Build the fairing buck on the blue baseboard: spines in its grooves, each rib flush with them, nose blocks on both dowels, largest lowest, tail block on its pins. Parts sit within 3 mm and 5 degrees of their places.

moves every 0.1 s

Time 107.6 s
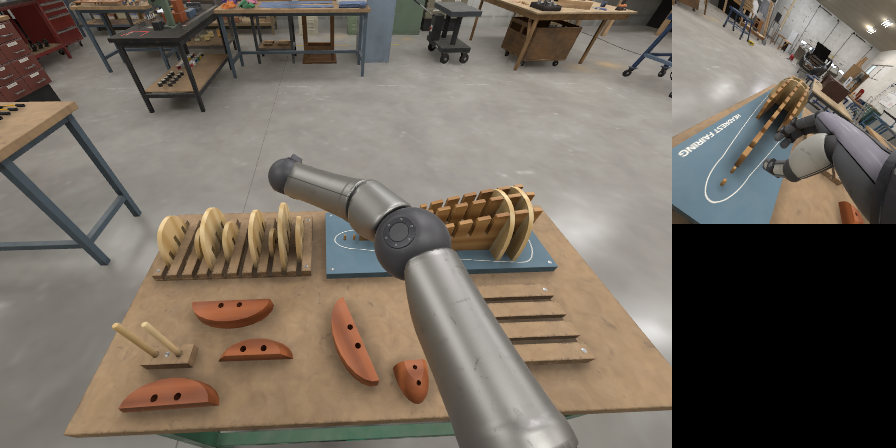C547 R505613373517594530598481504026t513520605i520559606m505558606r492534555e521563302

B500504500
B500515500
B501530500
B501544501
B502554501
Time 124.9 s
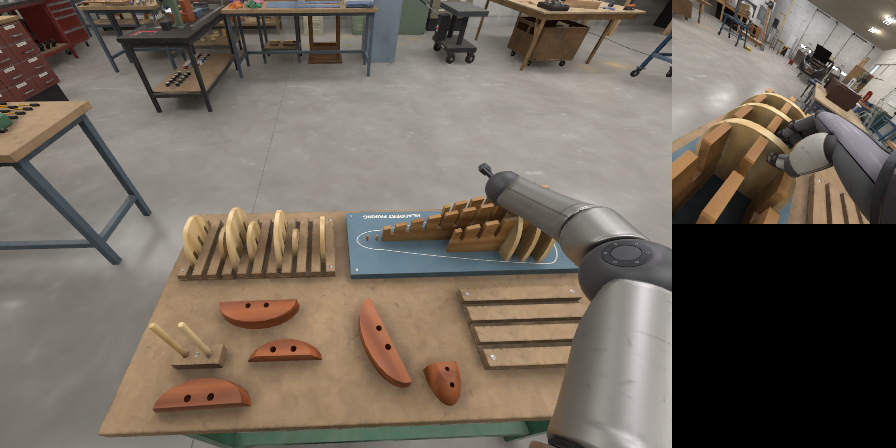C547 R616621379518592536598479503007t513528604i521548605m505548605r492537546e580563289

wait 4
R499499498
hold
hold
Rt500513496i498493498m500495498
Rt500504499i499498499m500498499
Rt500499500i500501500m500501500
Rt500498500i500502500m500502500
Rt500497500i500503500m500503500
Rt500496500i500504500m500504500
Rt500495500i500505500m500506500r500499504
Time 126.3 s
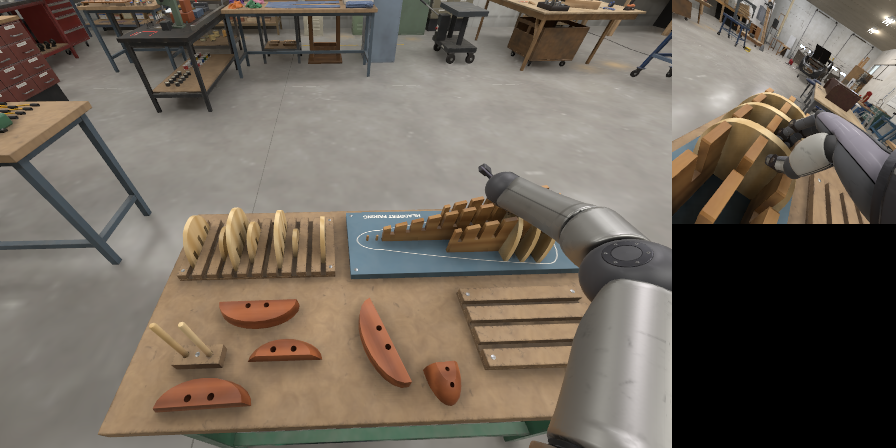C547 R616621378518591536598479503014t513525604i520552605m505551605r492537546e580563289

Rt500497500r500497505
Rr500498506
Rr500499505
R499497499r500500504
R498487497
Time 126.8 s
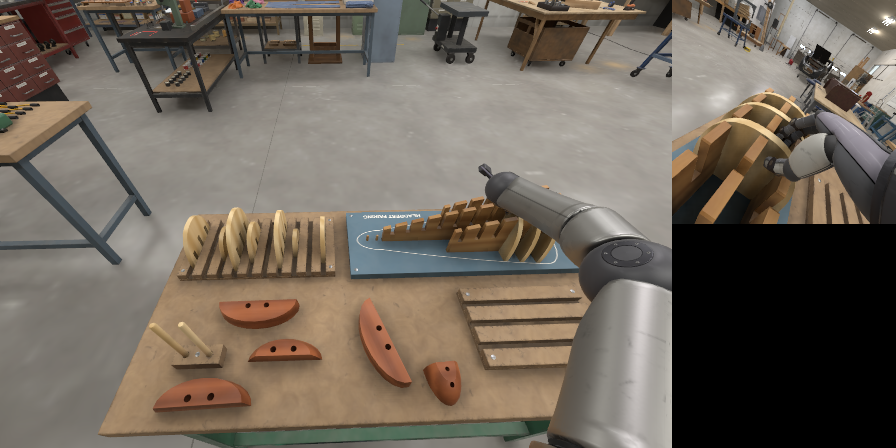C547 R616621378518591536598479503021t513522604i521556605m505556605r492534554e580563289

R497476495t499498500i499503500m500503500
R494466494
R488464494e507484490
R471473495t500499500
R453485497499500500500
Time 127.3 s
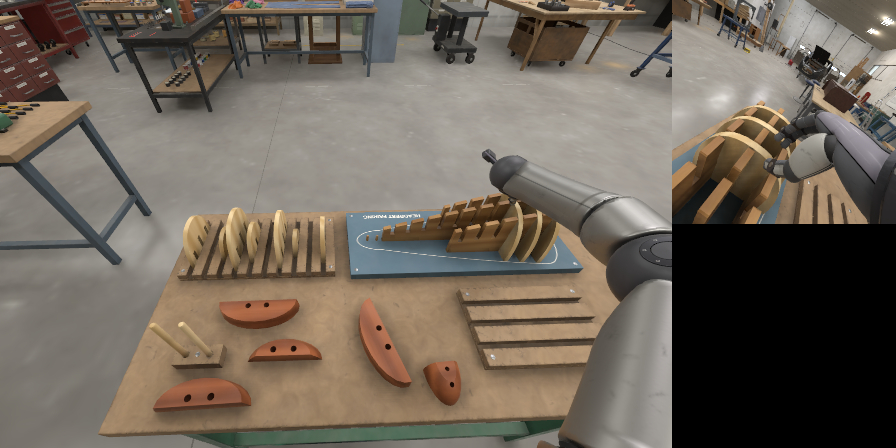C546 R612609377518591536598479503026t512520604i520559605m505559605r492534555e582557286

R439495498
R434498498499500500500
R433499497499500500500e480491512
R434499497e478494513
R433499497499500501500e475496515
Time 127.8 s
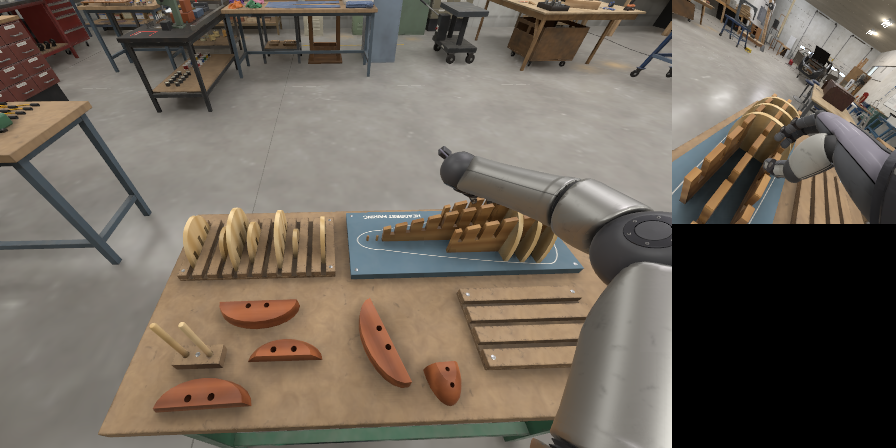C547 R585608376518592535598479504026t513520604i520559605m505559605r492534555e575552290

R433499497498500500500e472497516
R433499497e468498517
R433499497498501500500e465499516
R433499497e463500515
R433498498499500501500e461502515
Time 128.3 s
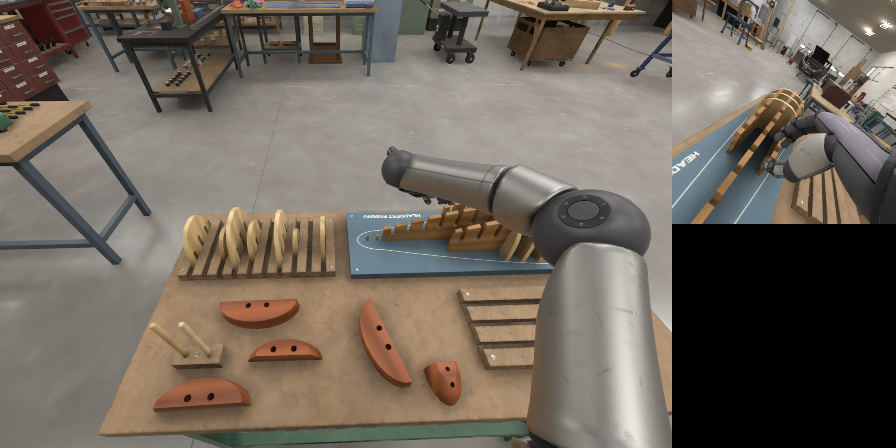C547 R557608375518593533598479503026t513520604i520559605m505559605r492534555e561551297

R434499498e459504514
R434500497499500501500e456506513
R433499497e453508511
R433500497499500500500
R436502497499500500500
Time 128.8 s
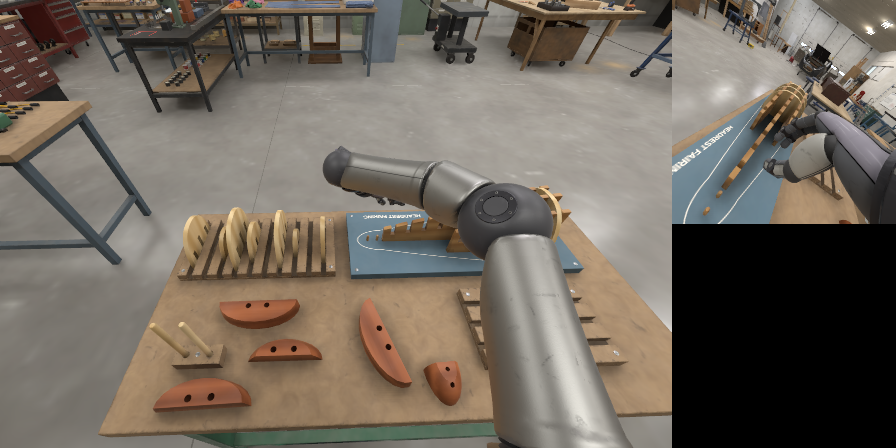C547 R529608374518593532598480503026t513520604i520559605m505559605r492534555e542553302

R443507497
R458515498
R475523498
R489519499
R497510499
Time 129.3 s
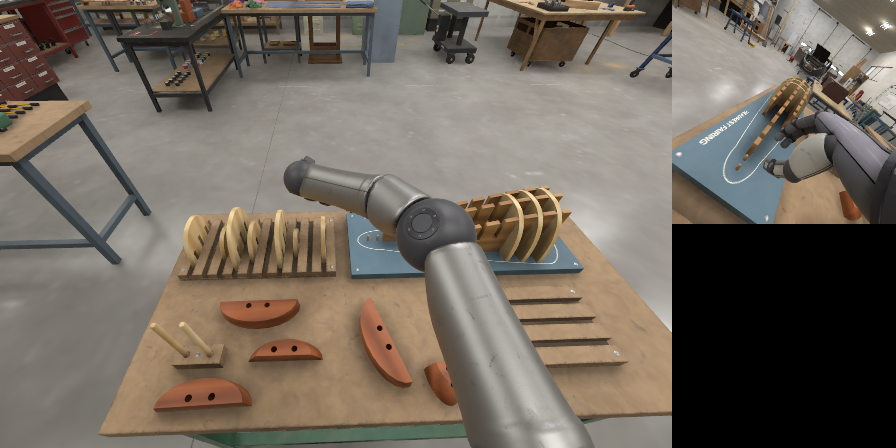C547 R512615374518594531598480503026t513520604i520559605m505559605r492534555e528560303

hold
hold
hold
hold
B500503500
B500510500
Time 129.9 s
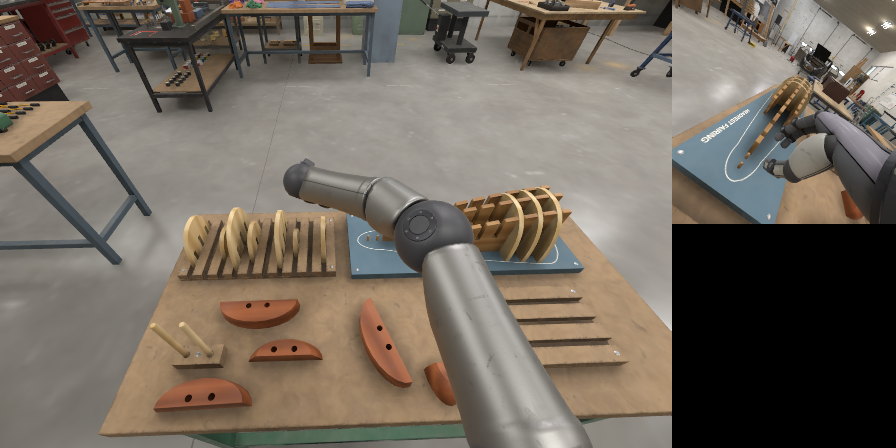C547 R512616374517594531598480504026t513520604i520559605m505559605r492534555e527561303

B500521500
B500533499
B500543499
B500552499
B500558500
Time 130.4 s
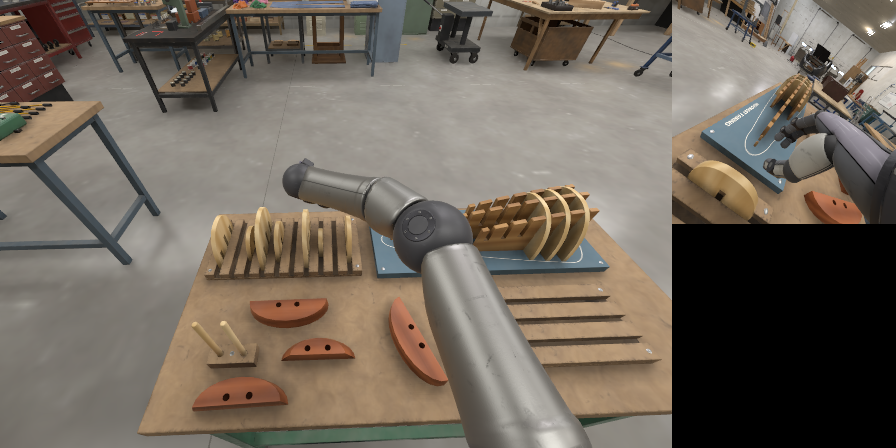C547 R512616374518594531598480504026t513520604i520559605m505559605r492534555e530561303

B500563500
B500566499
B500568499
B500568499
B500565500
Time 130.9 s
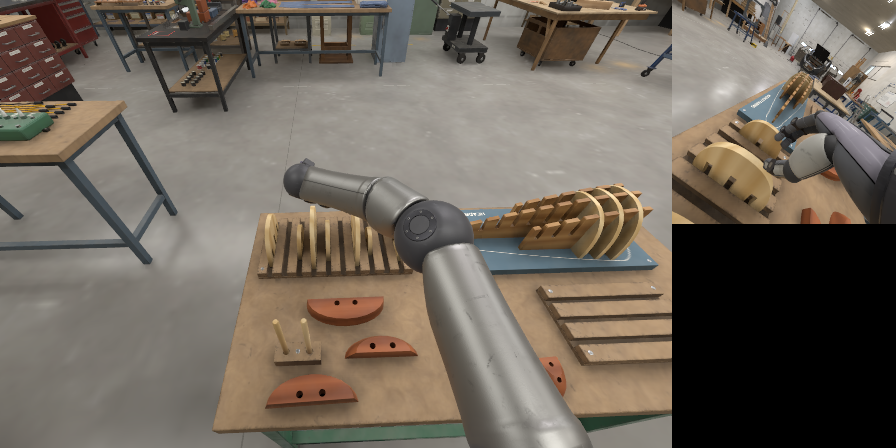C547 R512616374518593531598480504026t513520604i520559605m505559605r492534555e531561303

B500560500
B500553499
B500545499
B500535500
B500525500
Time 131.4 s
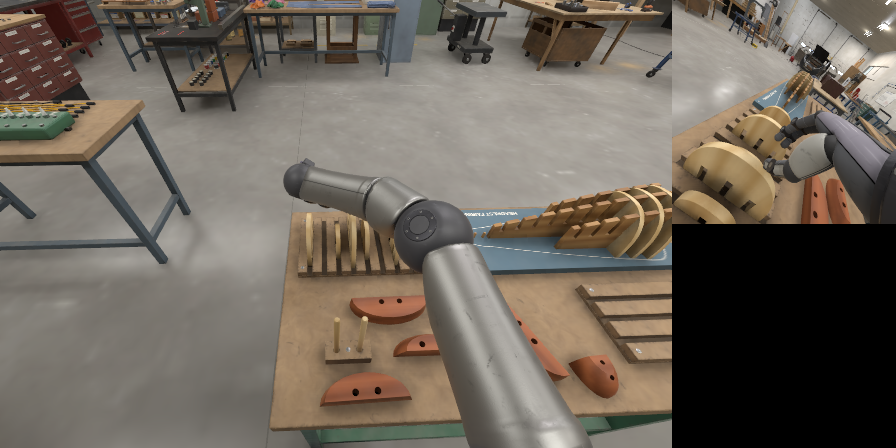C547 R513616374518593531598480504026t513520604i520559605m505559605r492534555e530561303

B500514500
hold
hold
hold
hold
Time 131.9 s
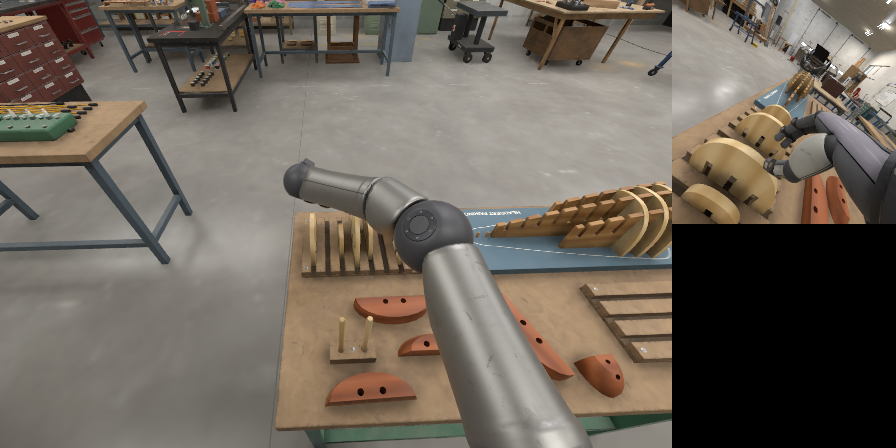C547 R512616374518594531598480504026t513520604i520559605m505559605r492534555e527561303

hold
R497508499
R498516499499500500500
R498523500
R499524500
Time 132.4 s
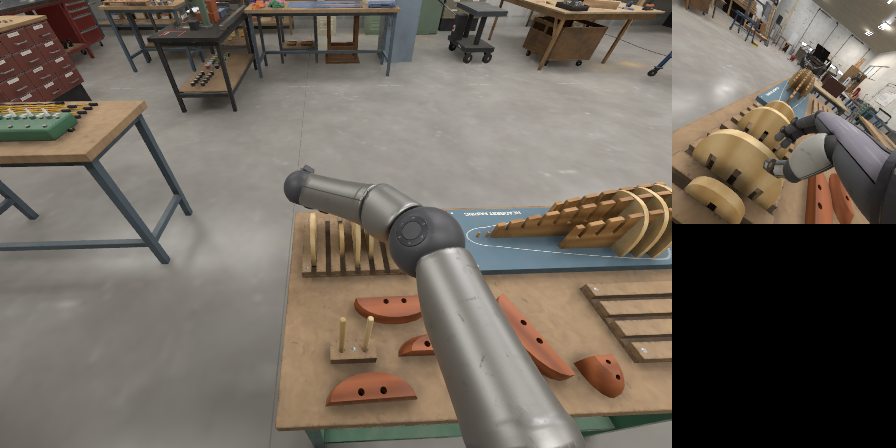C547 R512621374518594530598480504026t513520604i520559605m505559605r492534555e526563303

R499521499
R500517499
R499510499
hold
hold
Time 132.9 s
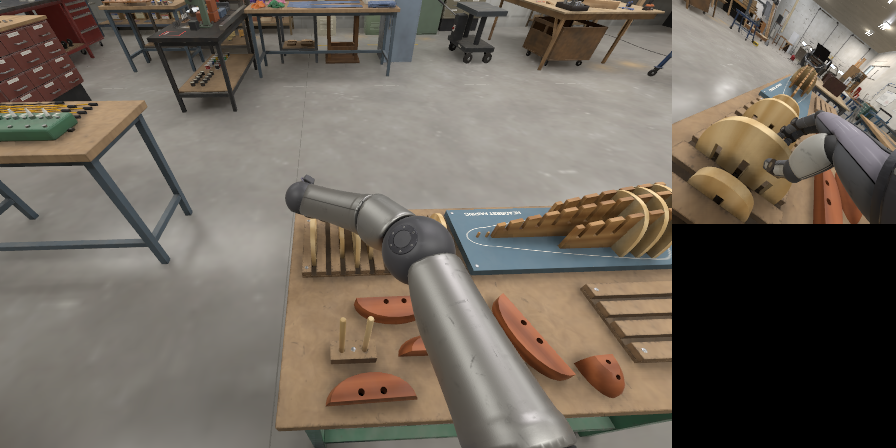C547 R512627374518594530598480504026t513520604i520559605m505559605r492534555e525568303

Rt500504500i500495500m500496500
Rt500505500m500495500
Rt500505500i500494500m500495500
Rt500504500i500494500m500495500
Rt500504500i500494500m500495500
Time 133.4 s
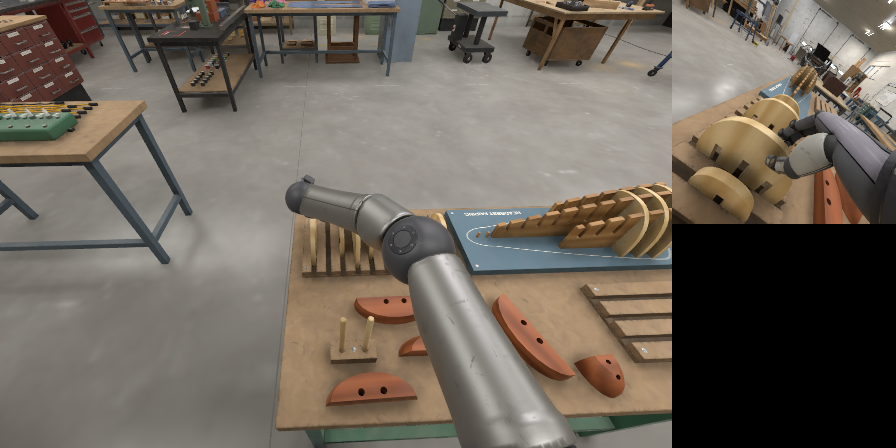C547 R512627374518594530598480504014t513526604i520552606m505553606r492534555e525568303

Rt500504500i500494500m500495500
Rt500504500i500494500m500494500
Rt500499500i500499500m500494500
Rt500502499i500498499m500498499
Rt501509497i499495498m500498498
Rt501517495i499492497m500496497r500500497
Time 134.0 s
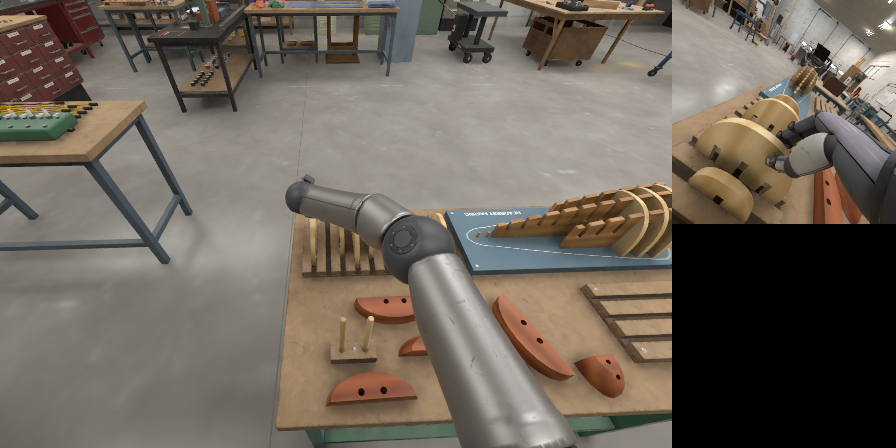C547 R512627374518594530598480504009t513526605i520548606m505548605r492534555e525567303

Rt502520493i498490496m500493496
hold
Rt502517494r500500498
Rr500500498
Rr500500498
hold
Rr500500498
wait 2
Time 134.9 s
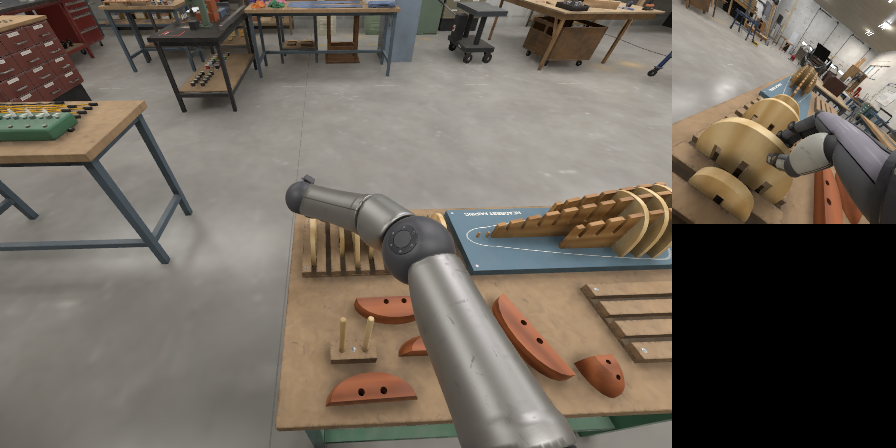C547 R512627374518594530598480504007t513528604i520548606m505548605r492534549e525568303

Rr500501498
R501499499
hold
hold
Rt502518494r500501499
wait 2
R500488499
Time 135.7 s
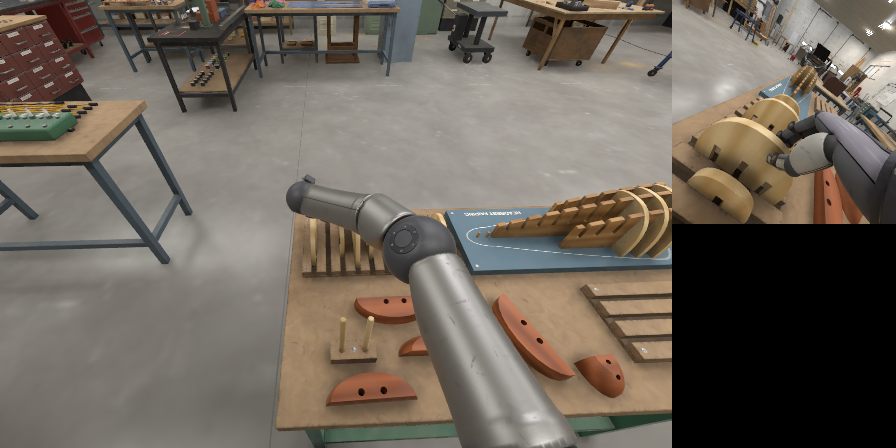C547 R512627374518594530598480504007t513528604i520548606m505548605r492536546e525567303

R500476499
R500463499
R499455498e506478498
R499446498
R501439499
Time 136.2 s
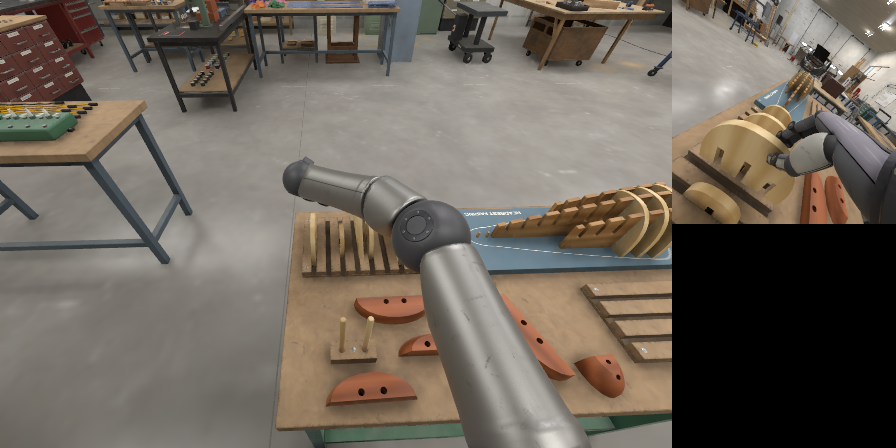C547 R512613374518594530598480504007t513528605i520548606m505548605r492536546e527559302

R509441499
R519448499
R536463500e531477495
R551476501e543482495
R562486502
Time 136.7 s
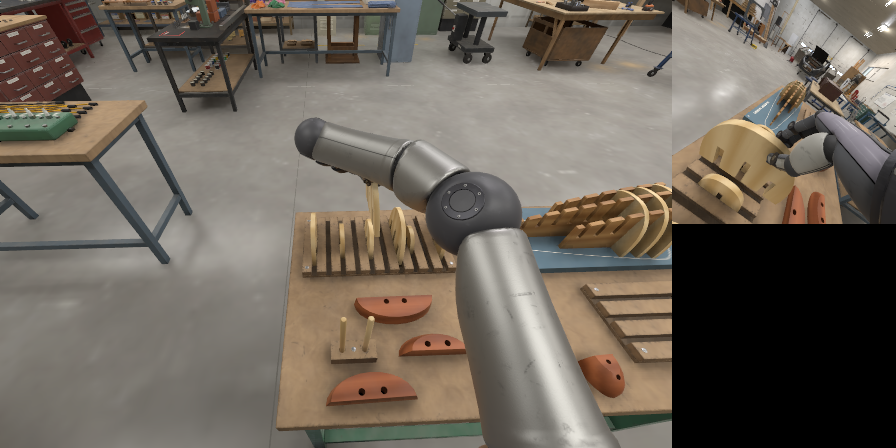C547 R523593374518594530598480504007t513528605i520548606m505548605r492536546e536548300

R566491502
R567493502
R567493501e546494488
R568493501e544497487
R568493502e540500487
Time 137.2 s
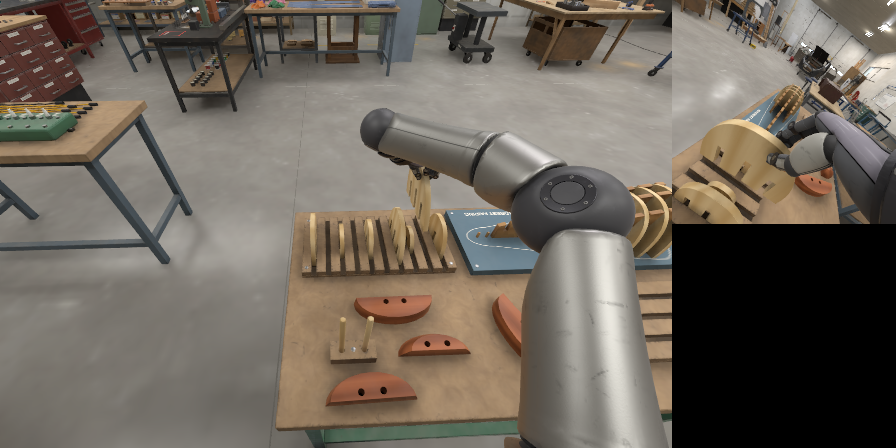C547 R551590376517594530598480504007t513528605i520548606m505548605r492536546e556544295

R568493502e536501486
R567492502e533502486
R567492501e530504487
R567492501
R567493502
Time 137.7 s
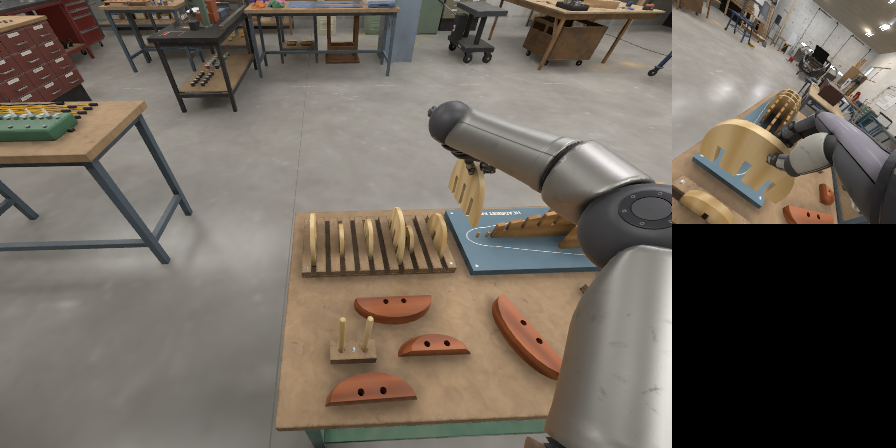C547 R581588377517594530598481504007t513528605i520548606m505548605r492536546e570545290

R568492502
R568493502
R566493502
R559493501
R549494500
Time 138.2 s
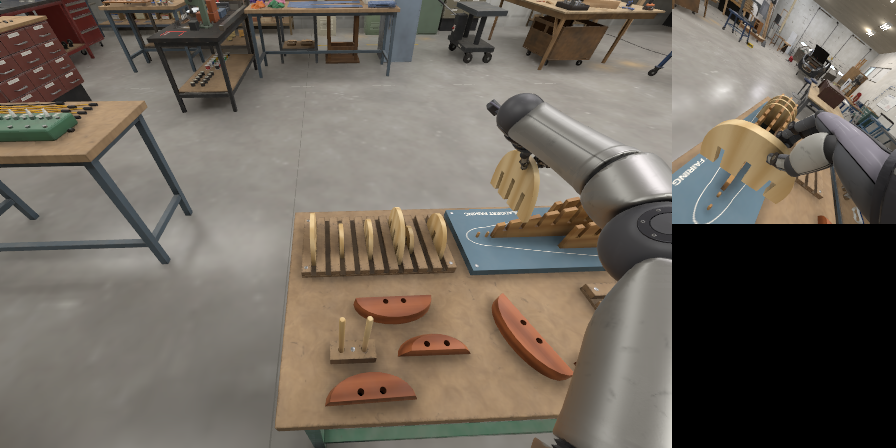C547 R610585379517594529598481504007t513528605i520548606m505548605r492536546e575549288

R531495500
hold
R503497499
hold
hold
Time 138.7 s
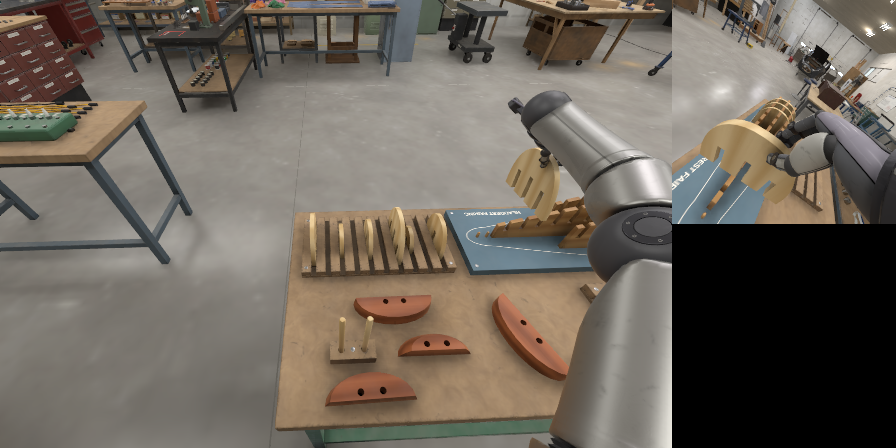C547 R618585379518594530598480504007t513528605i520548606m505548605r492536546e575551289

hold
B500499500
B500493500
B500483500
B500470500
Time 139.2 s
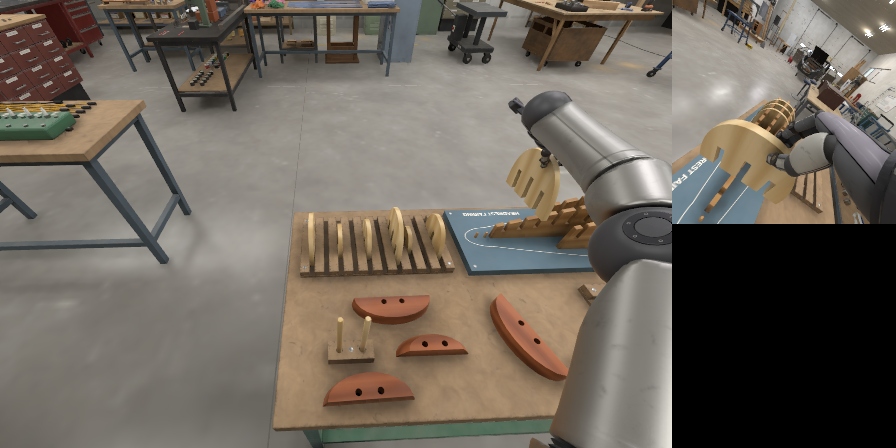C547 R619584379518594530598480504007t513528605i520548606m505548605r492536546e577551289

B500458500
Rt503518493i498491497m499493497 B500448501
B500441501
B500437500
B500435500
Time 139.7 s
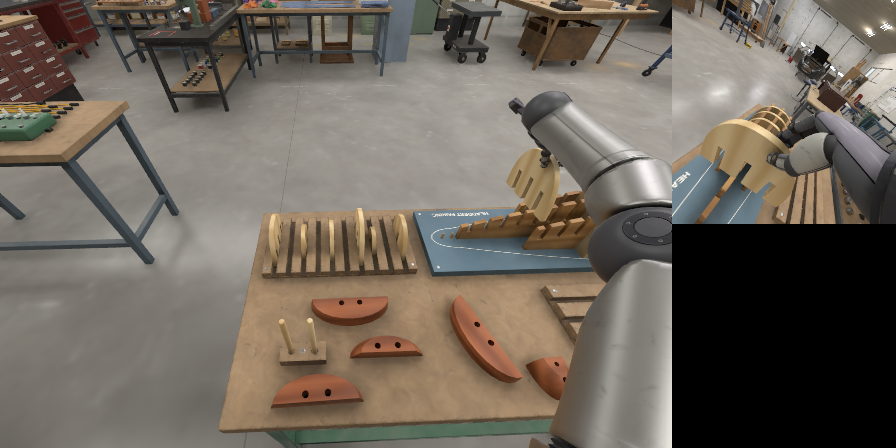C547 R618585379518594530598480504007t513529604i520548606m505548605r492536546e575551289

R498498499501500500500 B500435500
B500438501
B500443501
B500451500
B500461500
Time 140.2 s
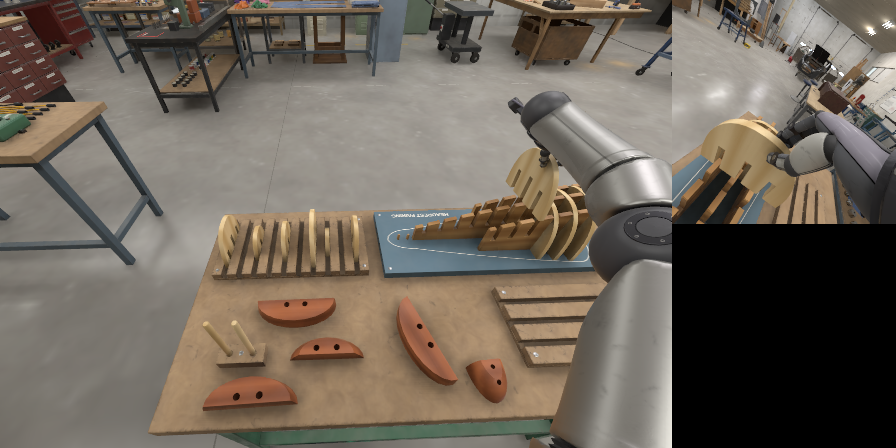C547 R618585379517594530598481504007t513529604i520549606m505548605r492536546e574551289

B500472500
B500484500
hold
hold
hold
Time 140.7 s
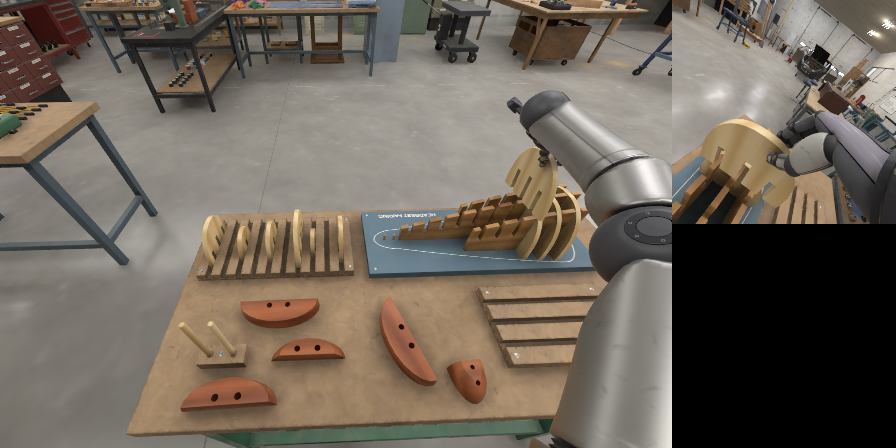C547 R617584379518594530598480504007t513529604i520549606m505548605r492536546e575551289

hold
hold
hold
hold
hold
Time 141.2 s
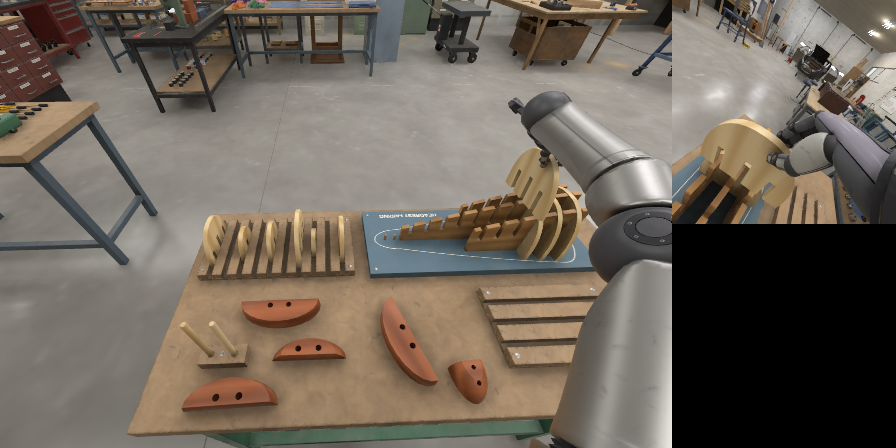C547 R618585379517594530598481504007t513529604i520549606m505548605r492536546e575551289

hold
hold
hold
R499499498501500500500
R499501498502499501500
R499504498503499503500
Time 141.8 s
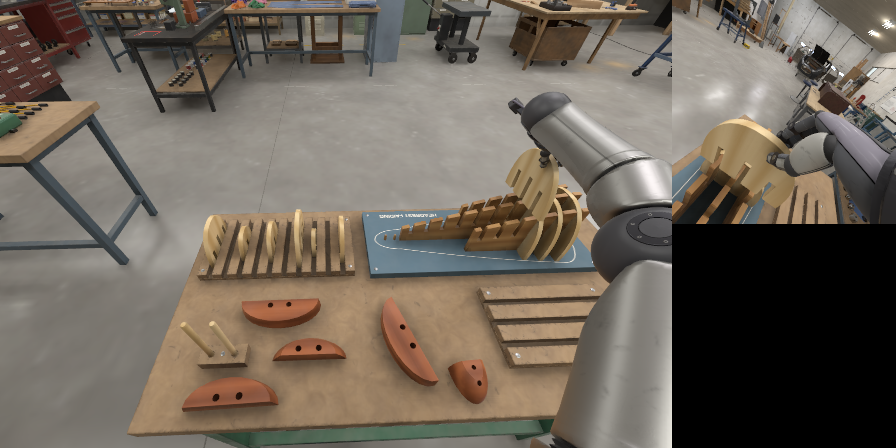C547 R618585379517593531598481504007t513529604i520549606m505548605r492536546e576551289

R500505498504499503500
R500505498504499503500
R500505498504499503500
R500505498t501517493i499489496
R499506498
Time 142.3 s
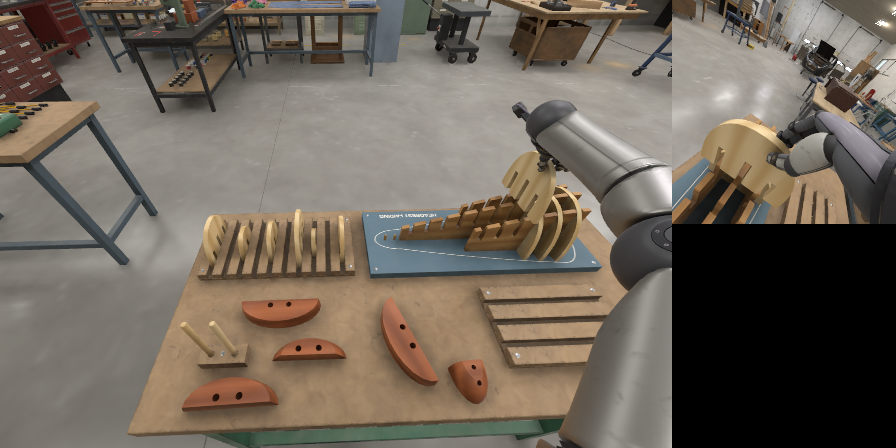C547 R618588379512592536599485504007t513529604i520548606m505548605r492536546e579551286

R499506499
R499506499
R499505499i497492497m500493497
R499505498
R499505498
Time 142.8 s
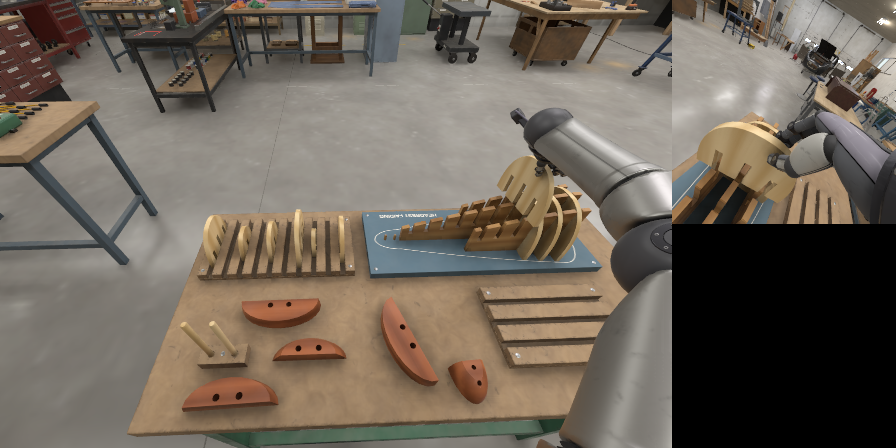C547 R618591379512592536599485504007t512528604i520547606m505548605r492536546e580552286

R499505498
R498505499t504518494i498491497
R498505499
R499505499
R499506499
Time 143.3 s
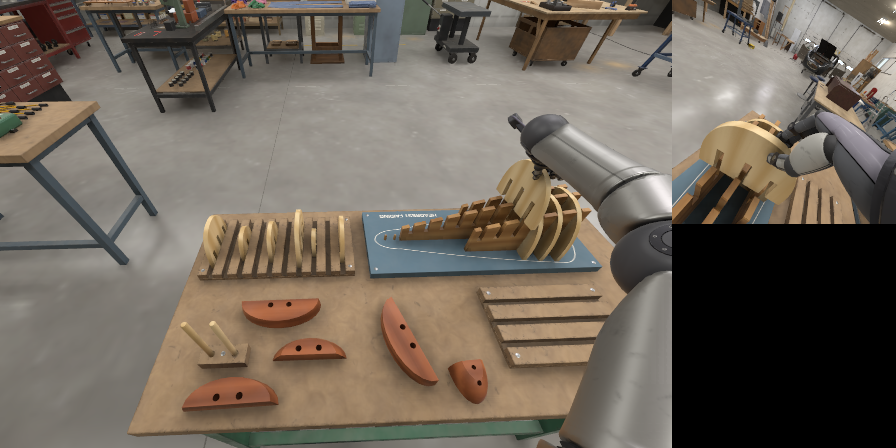C546 R618593379512592537599485505007t513529604i520548606m505548605r492536546e580552286

R500498499
hold
hold
R499498499
hold
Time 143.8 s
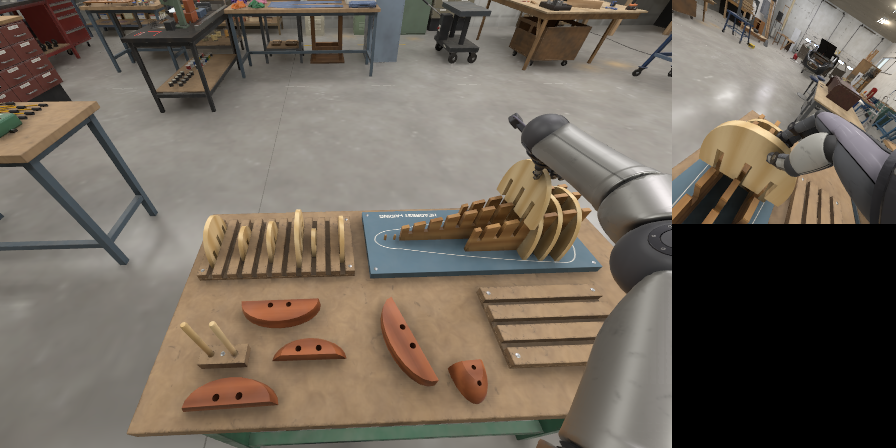C547 R618593379512592536599485505007t513529604i520548606m505548605r492536546e580552286

hold
R499497498502501500500
R498497498503503501500
R498497497504504501500
R498500498
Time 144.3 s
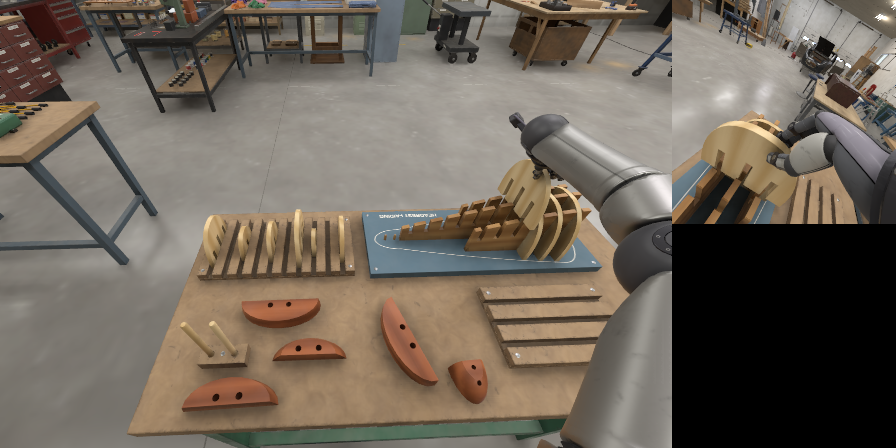C547 R618593379512592538599486502007t513529604i520548606m505548605r492536546e580552286

R498503498
R499505499
R499505499
R499505499
R498505498
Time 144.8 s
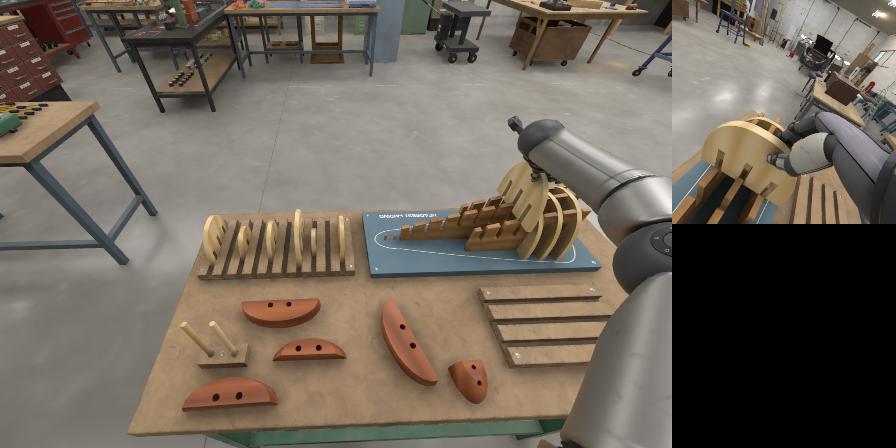C547 R618595379512591539599486500007t513529604i520548606m505548605r492536546e580553286

R499505498
R499505498
R499505499500501500500
R499505499t501517494i499489496
R498505499
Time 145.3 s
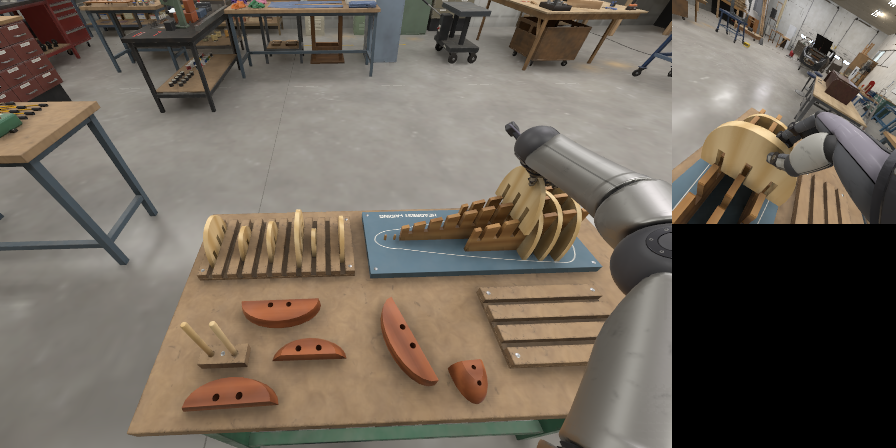C547 R618598379513591539599486500007t513529604i520548606m505548605r492536546e580553286

R499505499
R499505498
R499505499
R499505499
R499505499
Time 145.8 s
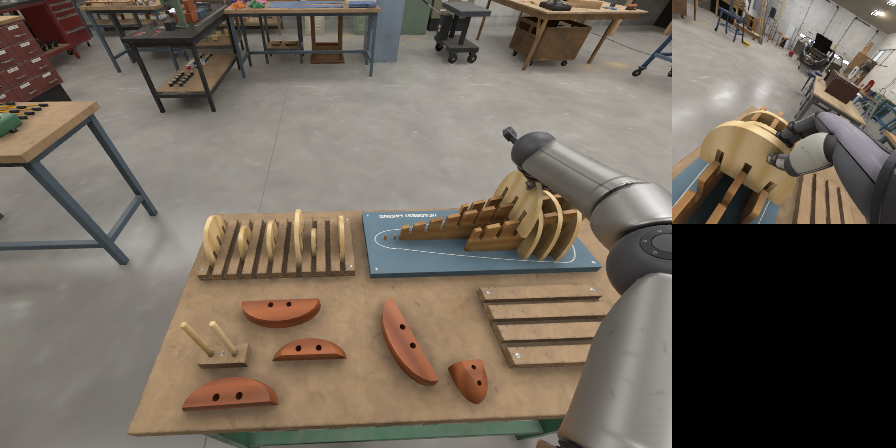C547 R618601379513591539599486499007t513528604i521548606m505548605r492536546e580554287

R499505499
R498505498t503518493i497492496
R498505498
R499505498
R499505499
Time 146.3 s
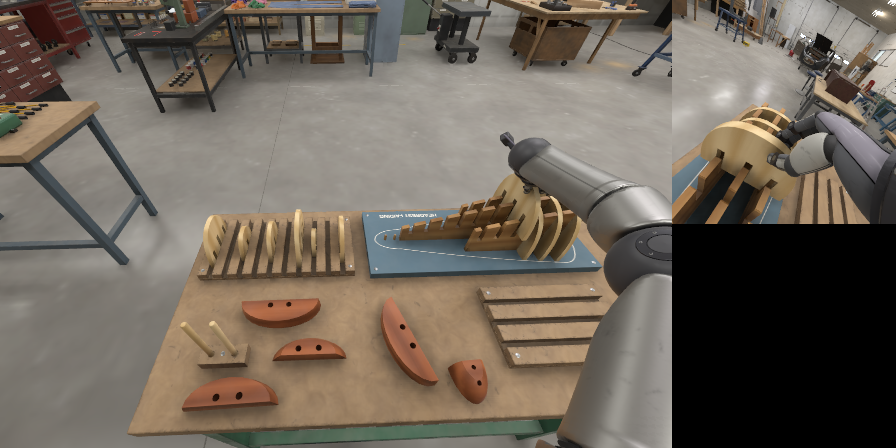C547 R618604379513591539599486500007t512529604i520548606m505549606r492536546e581555287

R499504499
hold
hold
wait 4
R498497499
hold
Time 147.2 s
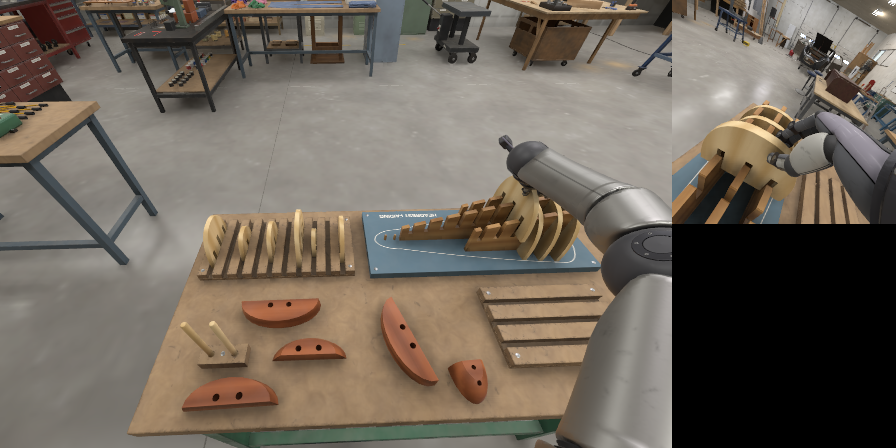C547 R618606379513591539599486499007t513529604i520548606m505549606r492536546e580556287

hold
hold
hold
R499500498500501502500
R499501499500502505500t504517494i498490497m499492496
R499502499500503505500
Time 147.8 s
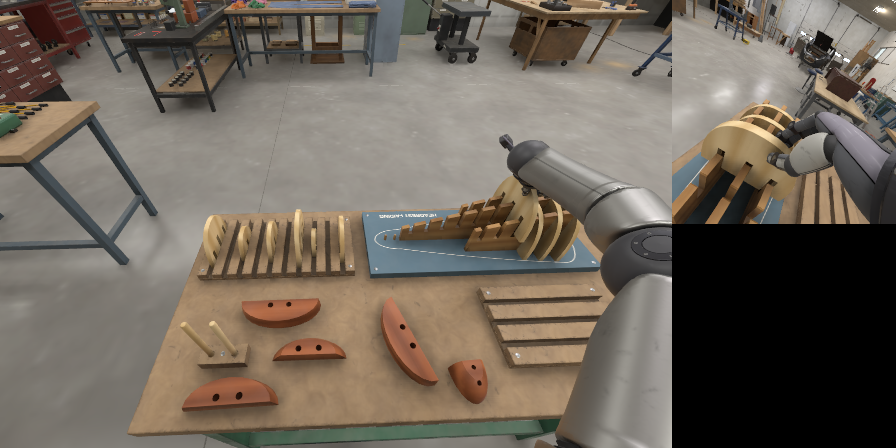C547 R618606379511592539599489499007t513529604i520548606m505549605r492536546e580556287

R499501499
R499501499
R499501498
R500501498
R501501498
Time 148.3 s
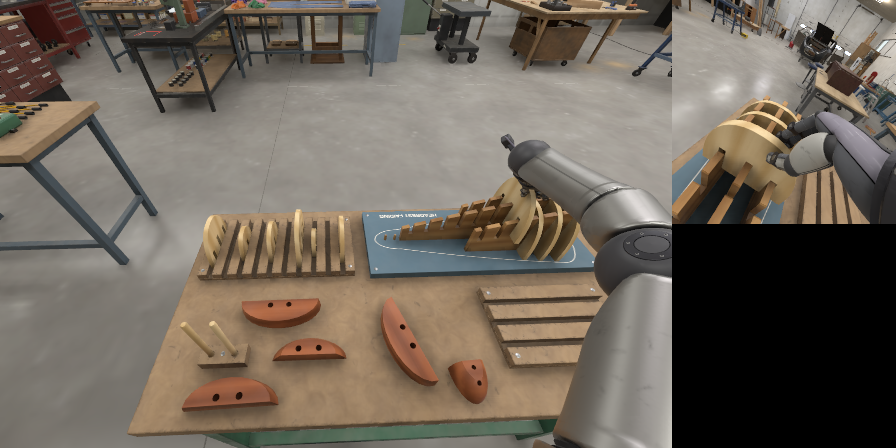C547 R618607379509592538600491497007t514529604i520548606m505548605r492536546e580557288

R501501499
R500501499
R499503499
R499505499
R499507499
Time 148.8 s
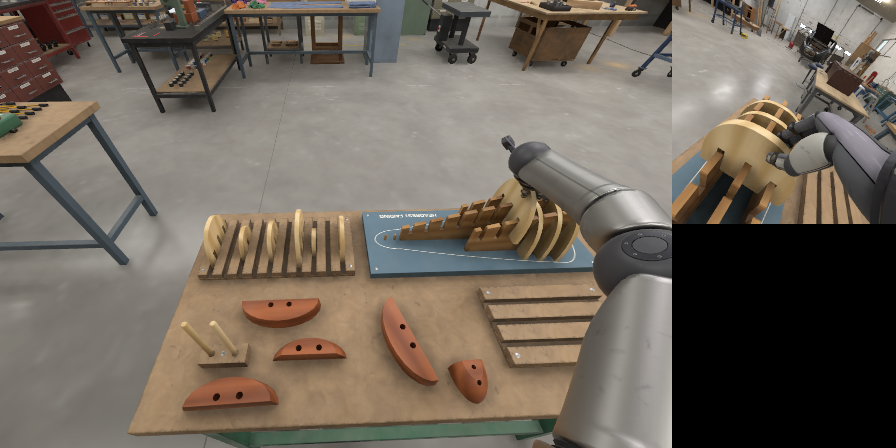C546 R618608379509592539600491497007t514529604i520548606m505548605r492536546e580558288

R499499500
R499498500t501517494
hold
hold
R499499499
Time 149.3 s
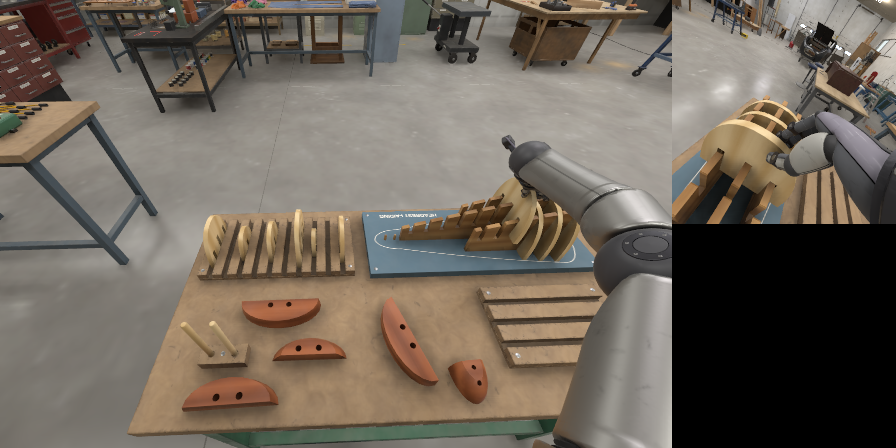C547 R618607379509592538600491497007t514529604i520548606m505548605r492536546e580557288

hold
R499498500500498498500
R498497500500495496500
R498497499500495495500i498489496m500493498
R498498499500496496500
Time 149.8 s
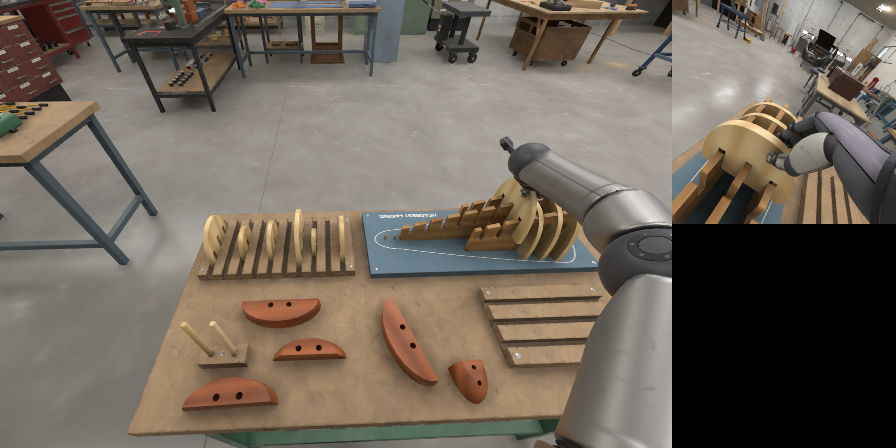C547 R618607379511592539599488501007t513529604i521548606m505548605r492536546e581556287

hold
R499499499
R500500499
R501500499
R501501499
